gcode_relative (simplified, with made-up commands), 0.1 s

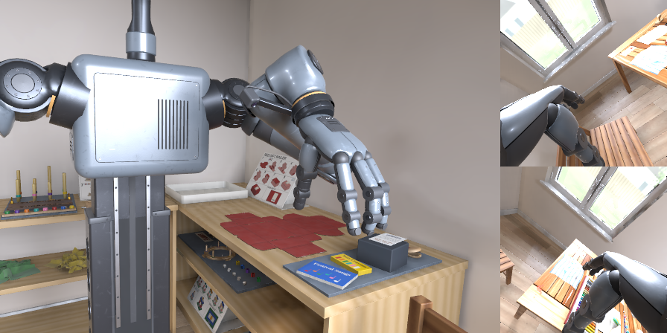R 515 -328 1132, -1 0 -100, 100 0 -1, 96, tips 17 -13 122, 29 106 123, 6 107 125, -18 107 121. L 522 138 1098, -1 0 -100, -100 0 1, 96, tips 17 13 122, 29 -106 123, 6 -107 125, -18 -107 121. Base. Camera 850 -185 1216, -85 51 -13, 51 86 3

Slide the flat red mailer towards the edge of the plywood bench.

T1 G91 G1 X0.2 Y0.0 Z-0.5
M100 (base) -16.9 0.0 0.0
